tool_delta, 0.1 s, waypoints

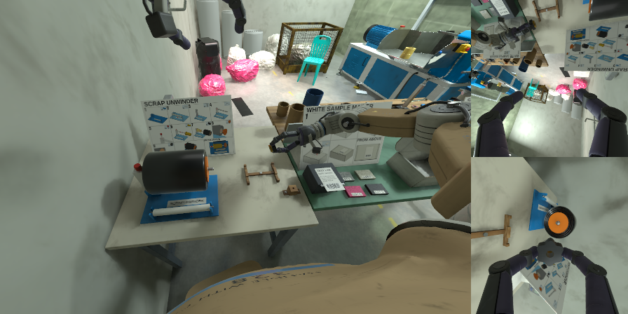R 151 421 438, -92 35 -17, -32 -93 -19, 33, tips 0 -24 145, 0 25 146. L -45 58 349, 28 67 69, -96 26 14, 88, tips 0 53 146, 0 -52 146. Base. Head -21 47. Camera 622, 0 74 68, 100 0 0

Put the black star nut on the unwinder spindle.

R497500519494501509486t500526489i500461481 L500500500500500501501t500500500i500500500 B500500500 E500500
